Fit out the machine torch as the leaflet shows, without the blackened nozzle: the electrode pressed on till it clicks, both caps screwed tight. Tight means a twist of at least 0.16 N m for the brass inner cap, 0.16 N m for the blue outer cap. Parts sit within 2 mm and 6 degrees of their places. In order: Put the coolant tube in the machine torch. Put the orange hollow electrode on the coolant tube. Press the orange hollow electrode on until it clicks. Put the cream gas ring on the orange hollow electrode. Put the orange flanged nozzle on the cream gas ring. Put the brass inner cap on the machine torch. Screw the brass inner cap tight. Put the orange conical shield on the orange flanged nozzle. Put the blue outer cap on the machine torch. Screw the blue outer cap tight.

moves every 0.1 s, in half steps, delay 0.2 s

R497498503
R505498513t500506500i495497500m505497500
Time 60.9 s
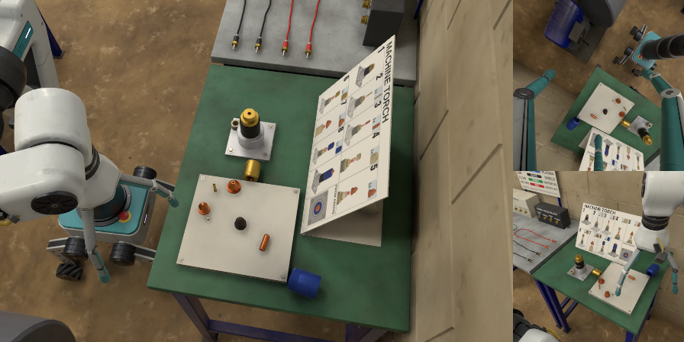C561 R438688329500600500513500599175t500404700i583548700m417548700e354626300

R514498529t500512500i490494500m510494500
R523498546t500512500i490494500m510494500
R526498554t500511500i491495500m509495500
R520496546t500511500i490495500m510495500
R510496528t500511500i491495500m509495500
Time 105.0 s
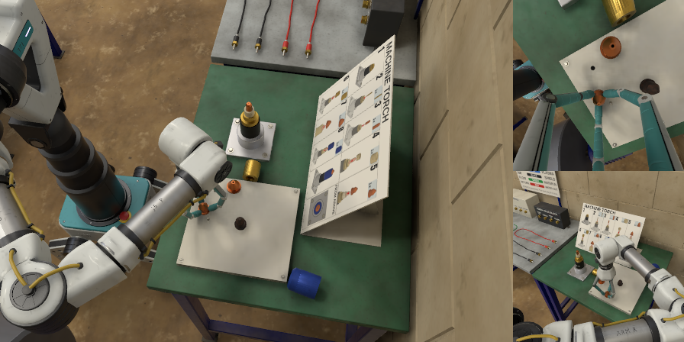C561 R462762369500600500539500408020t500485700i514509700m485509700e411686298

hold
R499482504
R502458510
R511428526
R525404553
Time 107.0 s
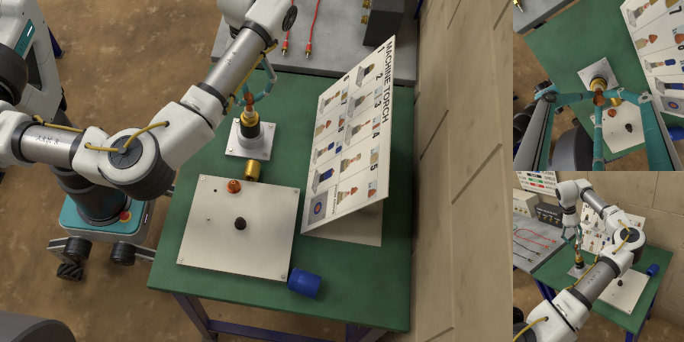C561 R491723422500600500539500408018t500486699i514508699m486508699e448667346

R497508503500500500500
R497518503500500503500
R497528503
R499528504
R497526503
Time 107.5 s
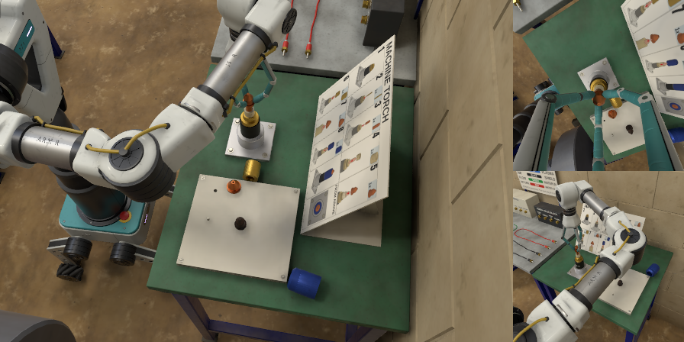C561 R491726422499600500539501408018t500486699i514508699m486508699e448668346

R497522503
R497514503
hold
hold
hold
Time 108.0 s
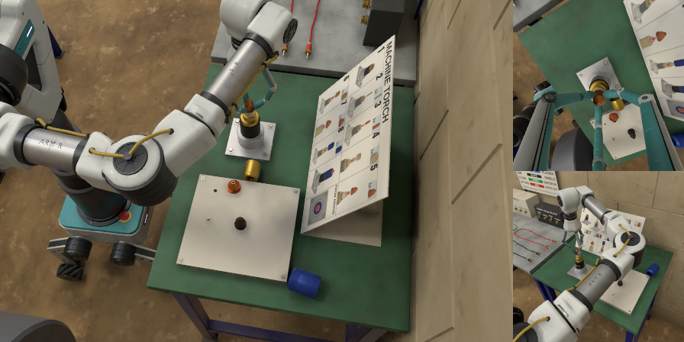C561 R491730422498600500539501408018t500486699i514508699m486508699e448671345

Rt500507498i489495497m510494496
Rt500502499i496498499m503498499
Rt500499500i501500500m499500500
Rt500499500i501501500m499501500
Rt500498500i502501500m499501500
Rt500498500m498501500
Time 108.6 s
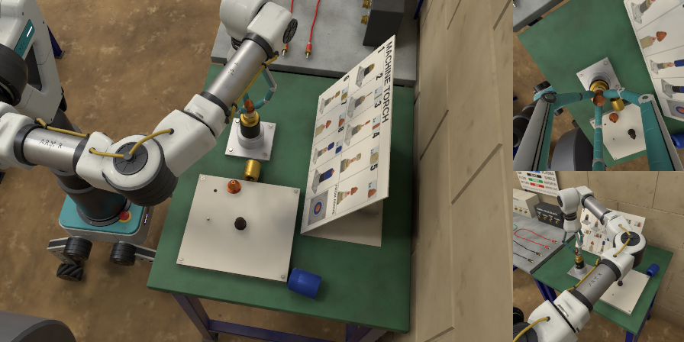C561 R491730422498600500539501408022t500484699i515509699m484509699e448671345

Rt500496500i503501500m497501500
Rt500496500i502501500m498501500
Ri502501500
Rt500498500m499500500
R499496501t500496501i503502500m497502500
R499476501t500491501i508504500m493504500
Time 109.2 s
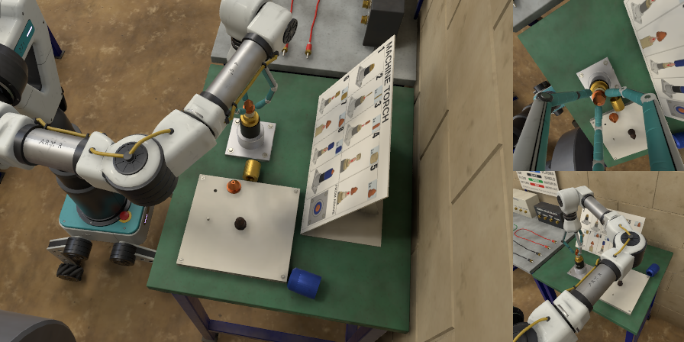C561 R491730422498600500539501408030t500479699i518511699m482511699e448671345

R497452500t500487500i512507500m489507500
R500430489499496501500t500489500m491505500
R502426472496492504500e488444495
R509448440490484507500m498501500
R514482417489478509500e483464474
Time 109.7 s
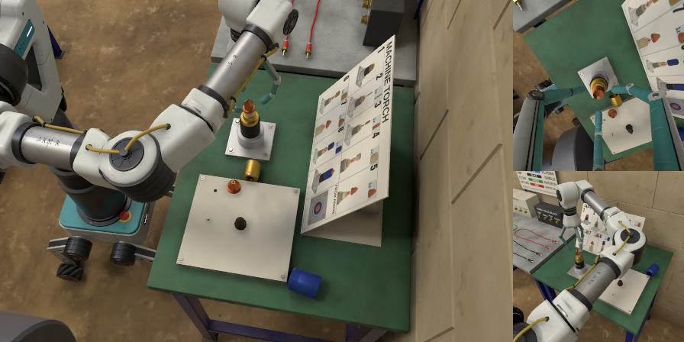C561 R491721420498600499540500409059t500464700i531518699m470518700e448665345

R515534407486470515500e486490471
R515576410487466518500e492506476
R512610422485462519500e504532490
R510622433485462519500e508548497
R504622446487466518500e511556502
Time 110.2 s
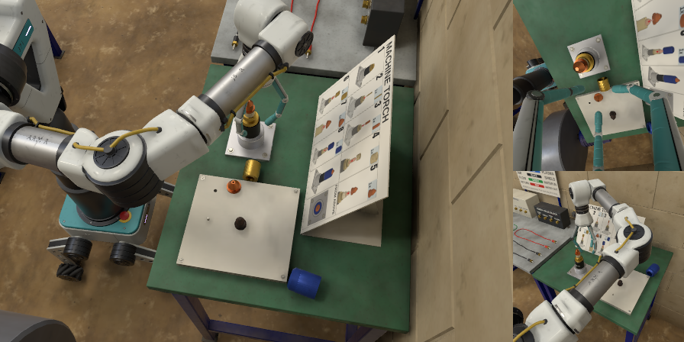C561 R493728401489599489559498419060t500464700i531518699m469518699e445663341

R497614456488472516500
R492592471492480512500
R491570481496486507500
R493540490
hold
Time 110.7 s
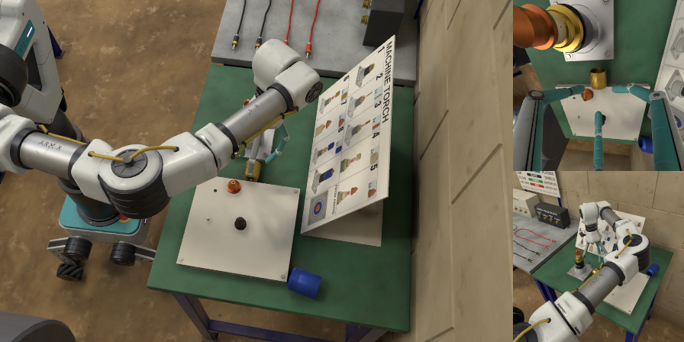C561 R493749392481596480573500431060t500464700i531518699m469518699e447671341

hold
hold
hold
R494520500499500501500
R490542499t500503500i498499500m502499500
R487558496t500509500i493496500m507496500
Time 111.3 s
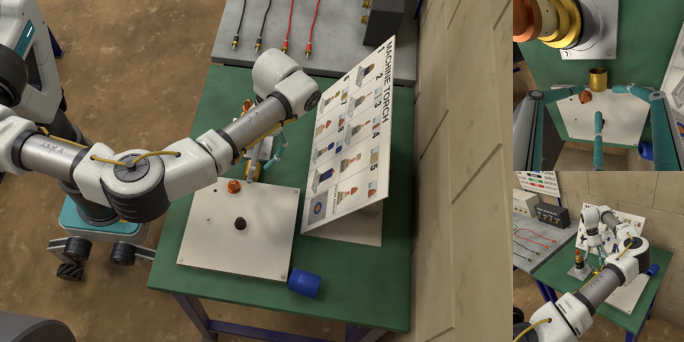C561 R493753391481596479574500433060t500464700i531518699m469518699e447674340

R488554495t500512500i490494500m510494500
R491536495t500502500i498499500m502499500
Rt500505498i494497498m506497498
Rt500509497i490493497m509495497
Ri491492498
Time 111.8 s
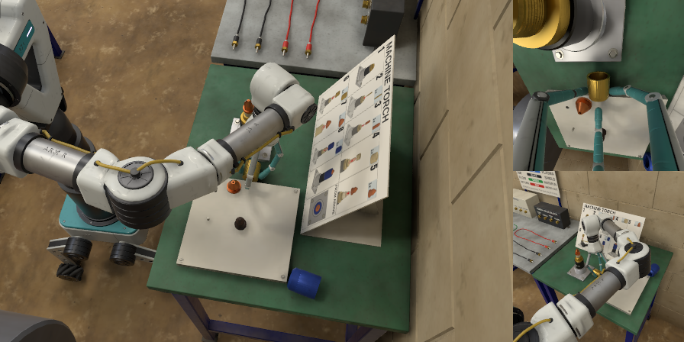C561 R491763390480596479574500433044t500471699i525516699m477514699e447679339

Ri492491498
Ri493490498
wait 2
R506496497508500491500
R512492492516500485500
R519492488523500478500t500508499i493489498
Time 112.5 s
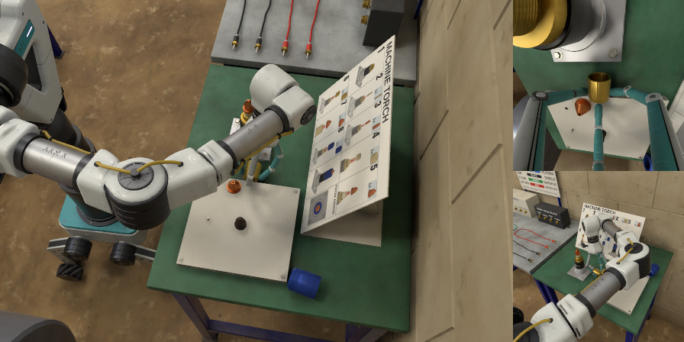C561 R491763390480596479574500433036t500472699i523516699m486509697e446679338

R519494488525500476500
R521494489525500476500
R519496491522500479500
R515496495516500485500
hold
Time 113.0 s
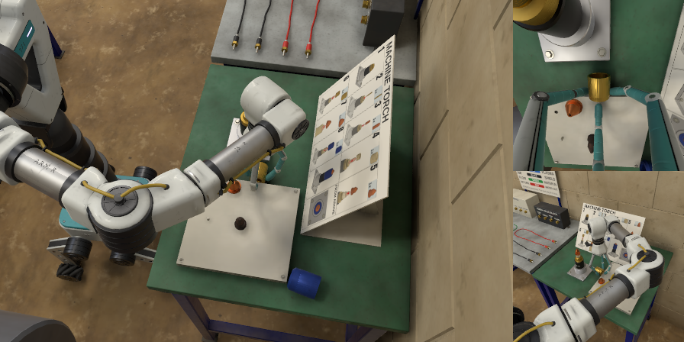C561 R495763388494600492574500433036t500473699i524516700m486509697e440680328

hold
hold
hold
Ri492488496
R499488501t500506499i495490498m498501501
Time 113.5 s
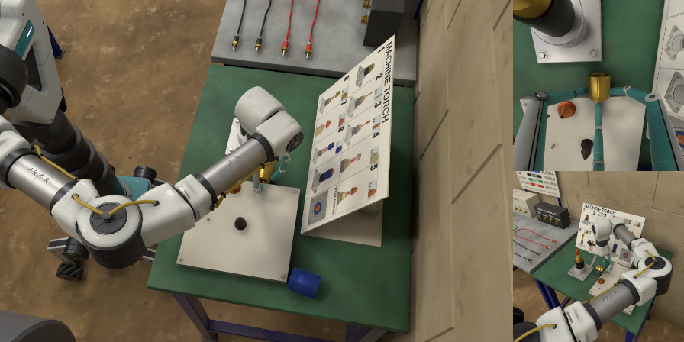C561 R498763388500600500574500433036t500473699i524516700m486509697e437681323

R499472501t500505499i496491498m497502501
R499466501t500504499i497493498m496502501
R497474503m496502501
R497488506i496495499
R499500513t500503500m498501501
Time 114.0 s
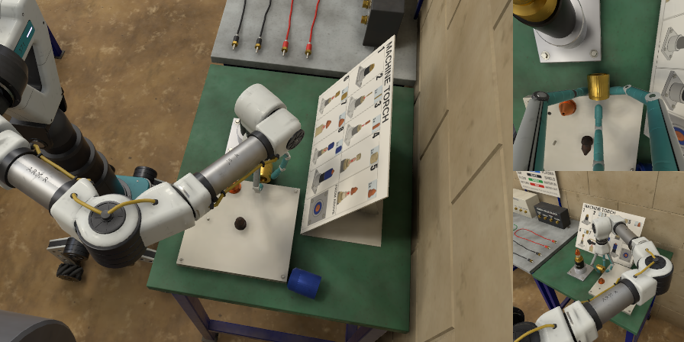C561 R498760388500600500574499433040t500472699i526515699m482510698e437679323

R502504518i496496499
R502506524m499501500
R502508524i497496499
R502510524i498496499
R501510520m499500500
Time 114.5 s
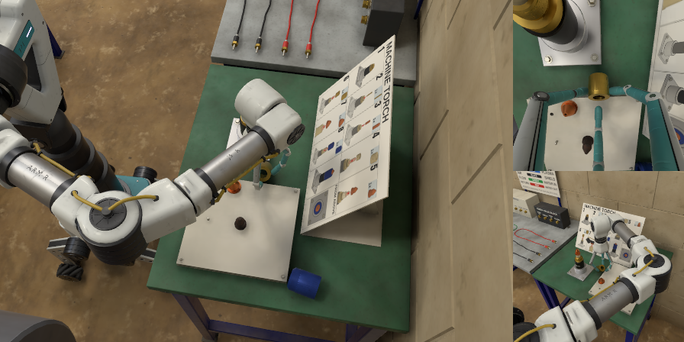C561 R498759390500600500574500433041t500472700i525515699m480512699e439679325

hold
R499508507t500501500i498498500
Rt500501500i499500500m501500500
R499506504t500499500i500501500m500501500
R500506511t500499500i501501500m499501500
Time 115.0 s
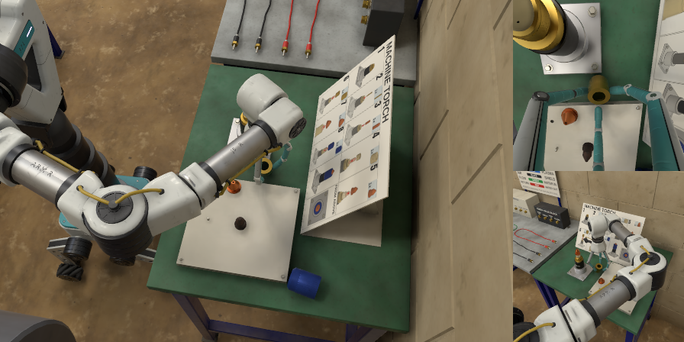C561 R499761394500600500574500433043t500471700i526515699m479512698e440680327

R501506517t500498500i501501500m497502500
R502504521t500497500i502501500m497502500
R501504517t500494499i505503500m492504500
Ri503502500
Rt500497500i502501500m494503501
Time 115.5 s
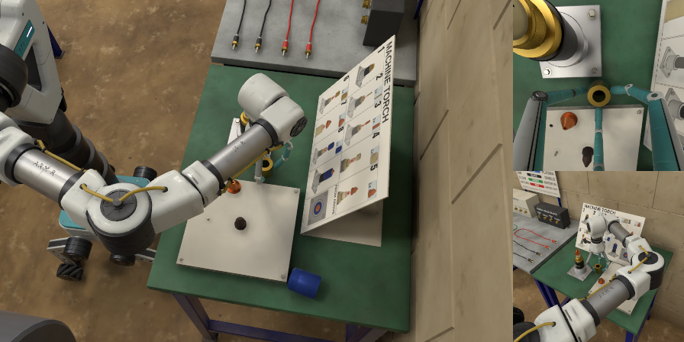C561 R499762396500600500574500433050t500468700i528517699m476514699e441681329

hold
hold
R500498506t500505500i496497500m504498500
R502498510
Rt500506500i496498500m504497500
Rt500506500i496498500m504497500
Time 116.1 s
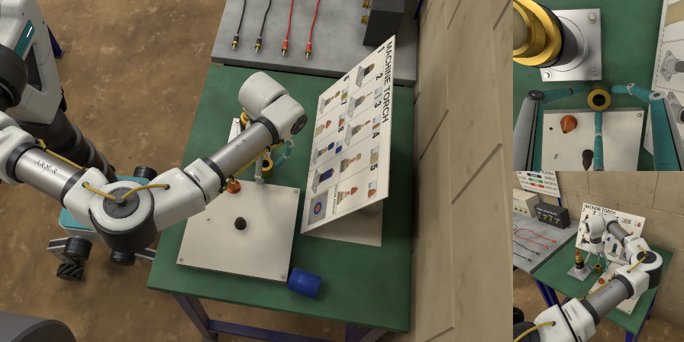C561 R500763397500600500574500433055t500466700i529517699m471517700e442681330

Rt500506500i496498500m504497500
Rt500506500i496498500m504498500
Rt500506500i496498500m504498500
Rt500500499i496498500m504498500
Rt500502499i499499500m501499500
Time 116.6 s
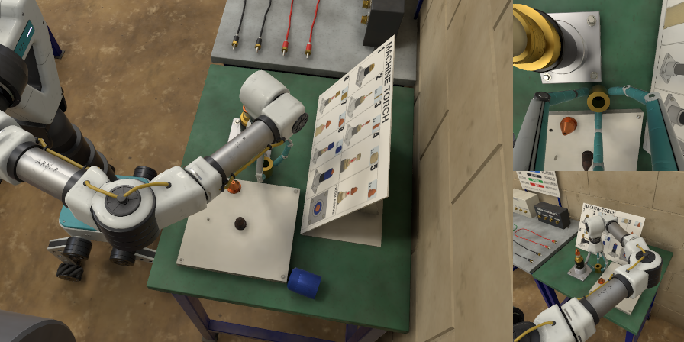C561 R500763398500600500574500433039t500475700i523514699m477513700e442681330

Rt500510497i491494497m510494497
Rt500518495i482489494m519489493
Rt500522493i476486491m525485490
Rt500520494
Rm524484491
hold
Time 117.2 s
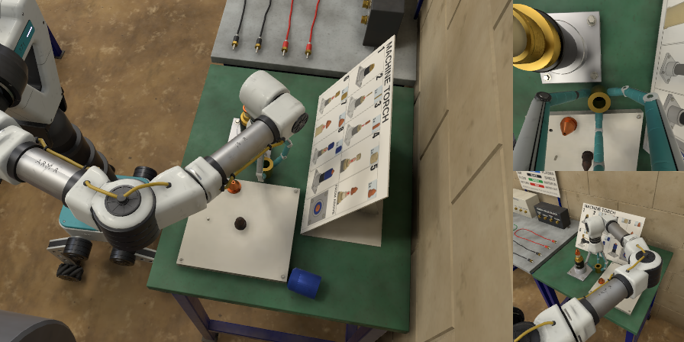C561 R500763397500600500574500433036t500477699i521513699m479513699e442681330

hold
R499470504500492500500
R497440506500484500500
R494398516500464500500e502448507
R488372525500446500500
R484352537500426500500
R481346547499412501500
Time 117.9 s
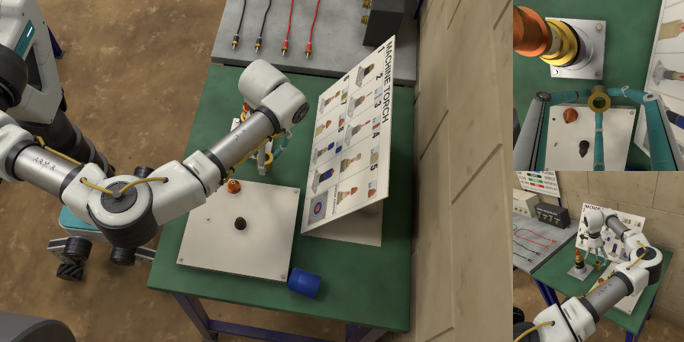C561 R500750399500600500585500447036t500477699i521513699m479513699e442674331

R477346558499406501500
R473354568499406501500
R468378582500418500500i476487491m523483491
R464412589500432500500
R469460578500452500500
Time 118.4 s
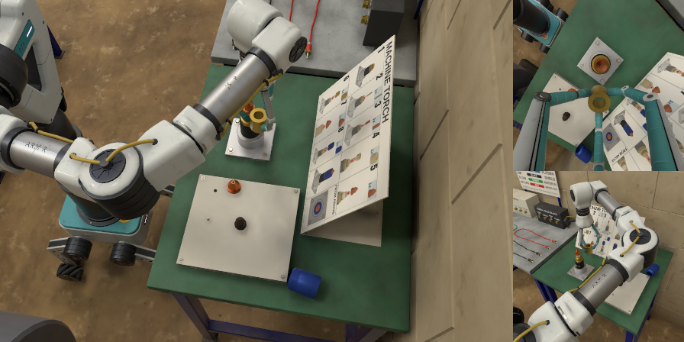C561 R495720411500600500600500508036t500477699i521513699m478513699e444660339

R477496555499470501500
R487512529
R493510513500494500500
hold
hold
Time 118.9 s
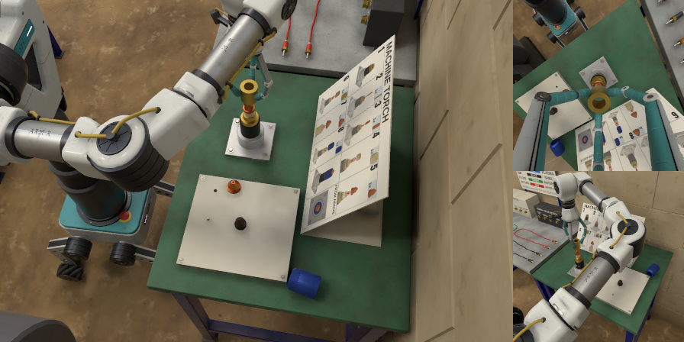C561 R491716422500600499595500531036t500477699i520513699m478513699e447659346

hold
R496510502
R494522503
R493534502t500519495i477485492
R496538502
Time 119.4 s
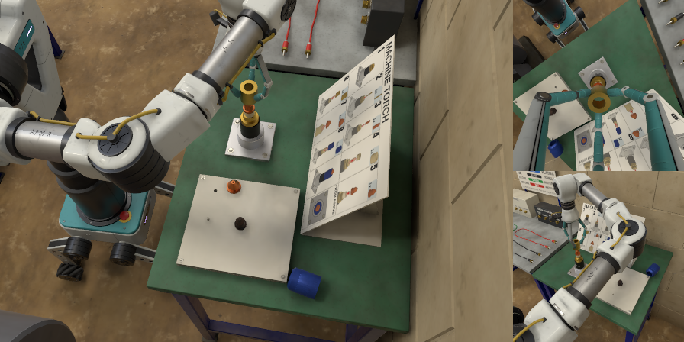C561 R491718422500600500595500531036t500477699i520513699m478513699e447660346

R497538503
R497538503i478486491m525485490
R497536503
R497532503e501514496
R497522503e501508499
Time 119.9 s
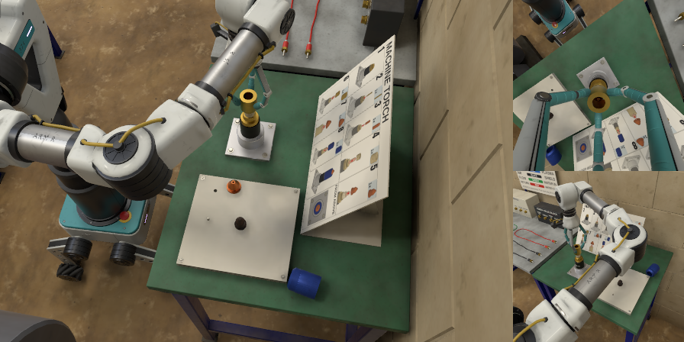C561 R490727422500600500595500531036t500477699i520512699m478513699e447664345

hold
hold
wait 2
R499500501
R499504501
R499508501
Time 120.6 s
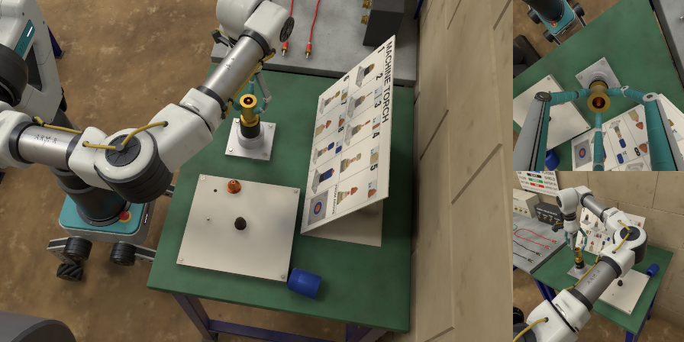C561 R490730422500600500595500531036t500477699i520512699m478513699e447665345

R499510501
R499510501m524483490
R497510503
R497510503
R497508503
